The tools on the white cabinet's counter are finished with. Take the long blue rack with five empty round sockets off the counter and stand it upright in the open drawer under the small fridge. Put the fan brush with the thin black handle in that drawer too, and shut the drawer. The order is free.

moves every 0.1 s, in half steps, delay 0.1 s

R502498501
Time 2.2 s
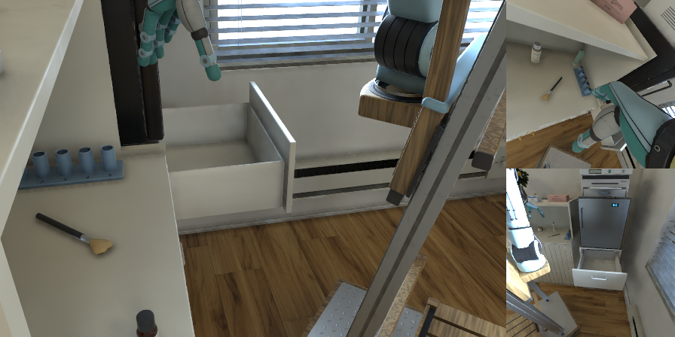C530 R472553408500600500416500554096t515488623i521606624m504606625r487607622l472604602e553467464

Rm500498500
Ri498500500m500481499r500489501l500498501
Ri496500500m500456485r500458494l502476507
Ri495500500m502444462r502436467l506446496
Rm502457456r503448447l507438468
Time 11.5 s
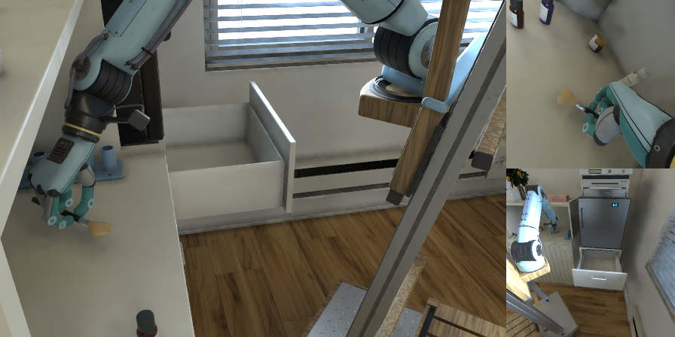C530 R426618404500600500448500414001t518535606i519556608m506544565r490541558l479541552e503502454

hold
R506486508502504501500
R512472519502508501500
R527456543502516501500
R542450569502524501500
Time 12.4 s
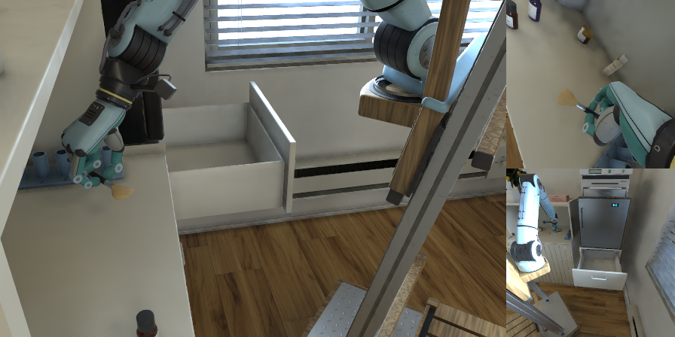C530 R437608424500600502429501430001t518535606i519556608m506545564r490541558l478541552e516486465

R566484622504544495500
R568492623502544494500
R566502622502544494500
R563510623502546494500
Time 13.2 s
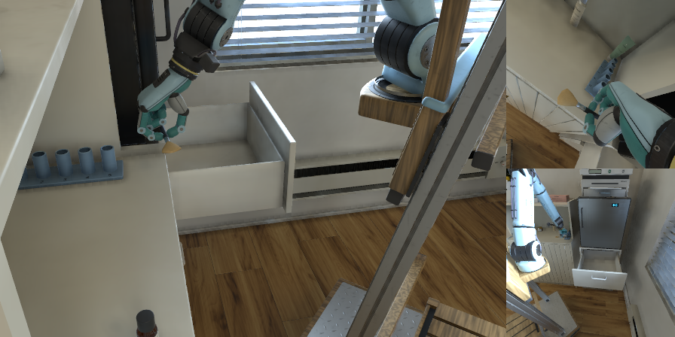C530 R457610465507600500403507475001t518535606i519556608m506545564r490541558l478541552e529475469

R542542618499546497500
R539546615501546498500
R536550612500548500500
R534554611500548500500
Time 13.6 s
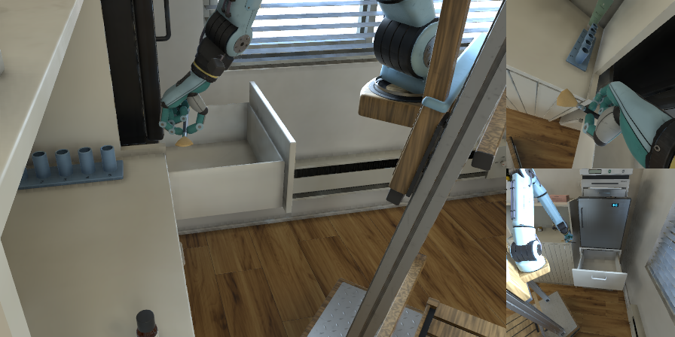C530 R464617484508600497400508502001t517534606i519556607m506545564r490542557l478541552e524479465

R530556610501548503500
R526558608501548503500e427562484
R523562605501548503500e422570486
R519564604502546501500
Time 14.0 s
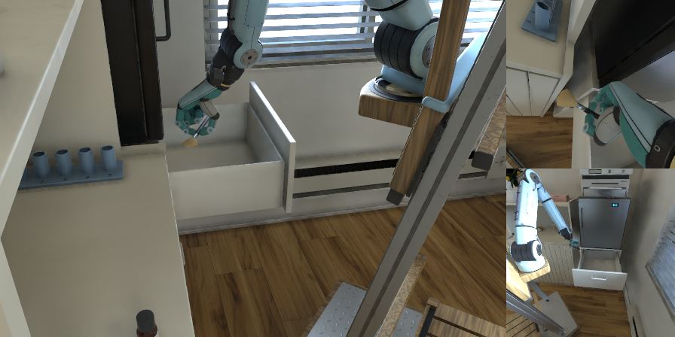C530 R469628502506600495405507530001t517534606i519556607m506545564r490542557l478541552e512489463

R516566603504546501500
R514566600504546501500
R511570597505548504500
R509572596505548504500
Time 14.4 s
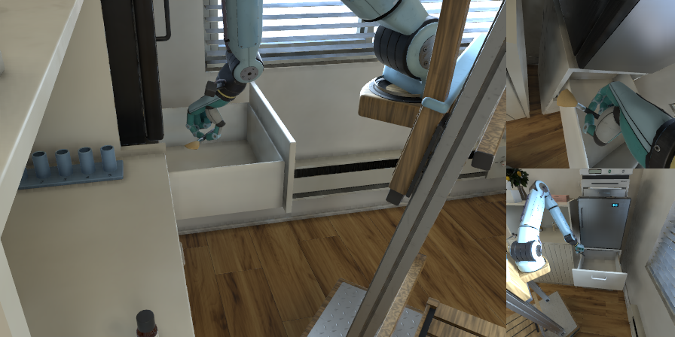C530 R471639519504600495417506555001t517534606i519556607m506545564r490542557l478541552e499502466

R507574596506548502500e428596518
R506574595504548501500e435596524
R506578595504548501500
R504580594504548501500
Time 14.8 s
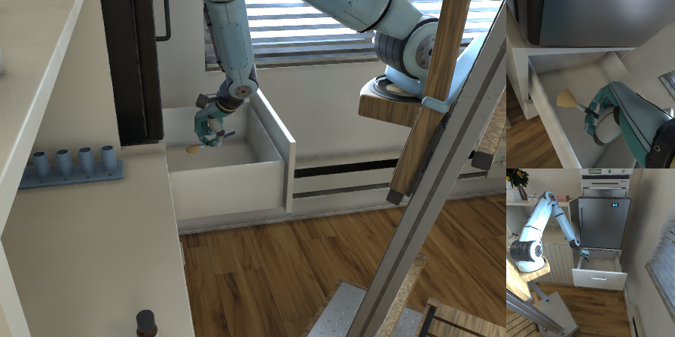C530 R472652536502600496435504576001t517534606i519556607m506545564r490542557l478541552e488518470

R502584594506546502500
R500588591506546502500
R501596589506544502500
R501602583504544501500
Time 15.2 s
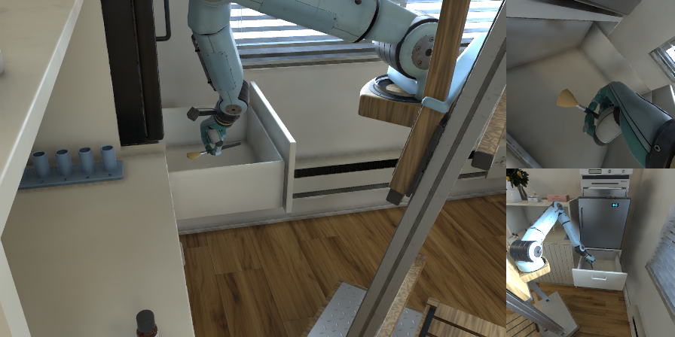C530 R472667552500600499458501591001t517534606i519556607m506545564r490542557l478541552e479535478

R501608570504536501500
R500608555504528501500
R502596537504520501500e484610509
R501576522502512501500e491590501
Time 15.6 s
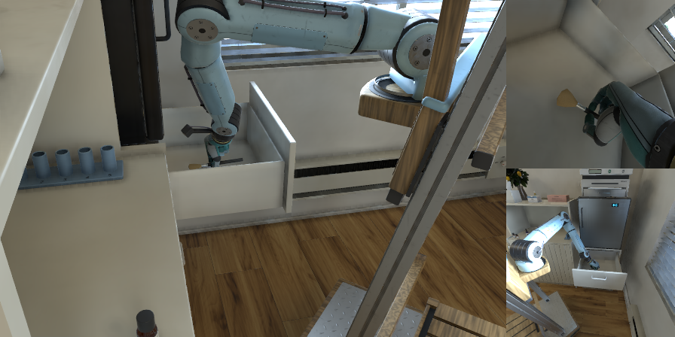C530 R472686562500600500475500597001t517534606i519556607m506545564r490542557l478541552e475555483

R501550509e496558494
Re499532497
hold
hold
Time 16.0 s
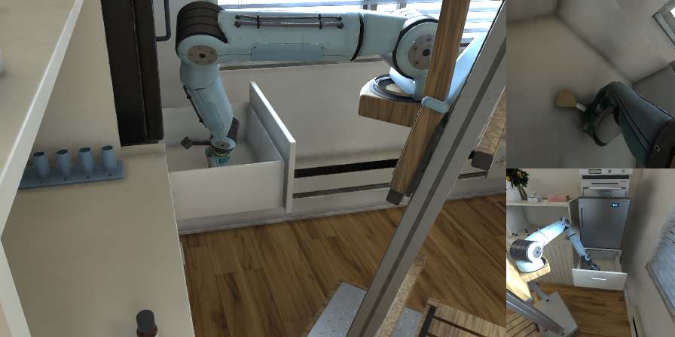C530 R472692563500600501478499597001t517534606i519556607m506545564r490542557l478541552e474562483

R502498501
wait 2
R502504501
R501508498
R501512498
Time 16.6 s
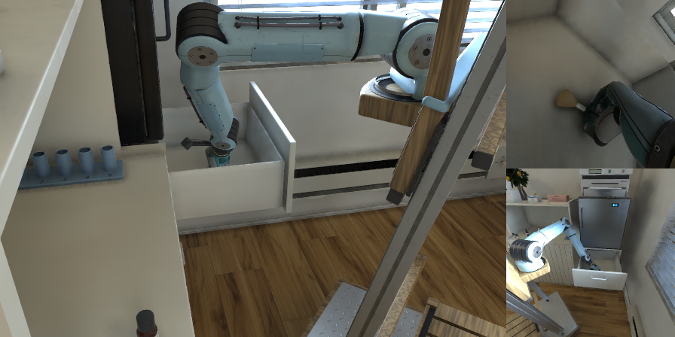C530 R472693563500600501477499597001t517534606i519556607m506545564r490542557l478541552e474563483

R501512498
R500512500
R500512500
R500498500
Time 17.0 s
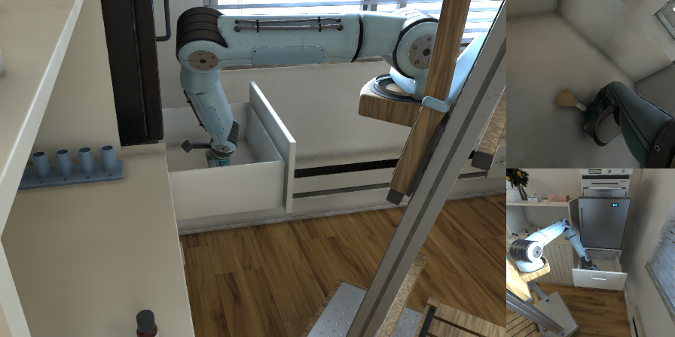C530 R472694563500600501477499597000t517535605i519555606m506545564r490542557l478541552e474565483

hold
hold
hold
R503498499
hold
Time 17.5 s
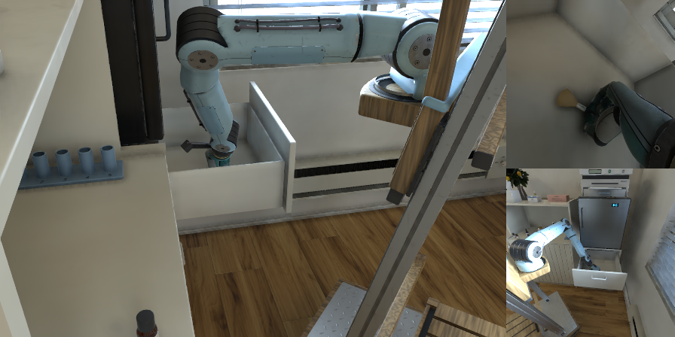C530 R472694563500600501477499597001t517534606i519556607m506545564r490542557l478541552e474565483

Rt500502500i500498500
Rt500501500i500499500
R500498500t500499500i500501500
hold
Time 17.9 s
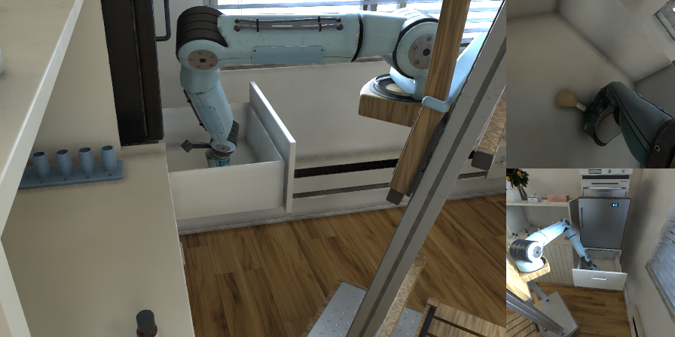C530 R472694563500600501477499597001t517534606i519556607m506545564r490542557l478541552e474564483

Rt500498500
Ri500501500
Rt500495500i499504500
Ri499505500
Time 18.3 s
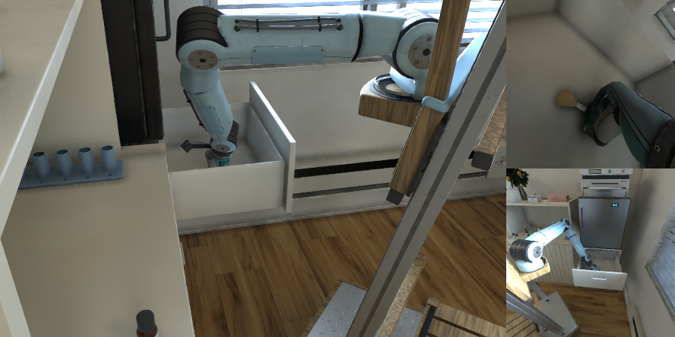C530 R471694563500600501477499597004t517532606i519558607m506545564r490542557l478541552e474564483

Rt500496500
Rt500499500i500501500
R502494501t500501500
R503482499t500500501i499502501m500499506r500499505l500498504
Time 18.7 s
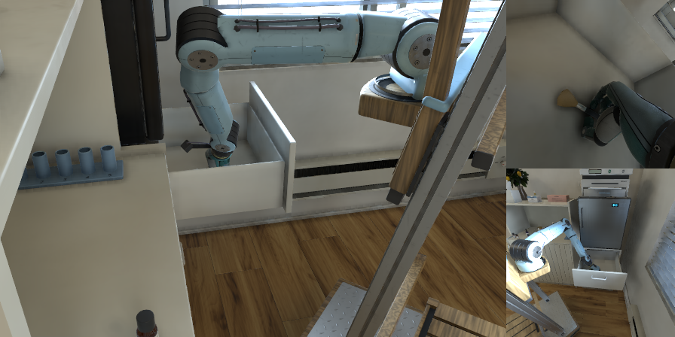C530 R471694563500600501477499597009t517528606i518561607m506545564r490542557l478541552e474564483

R503466499t500502501m500499510r500498509l501498507
R500442500m500499508
R500426500t500502500m500500505
R500418500l500500501
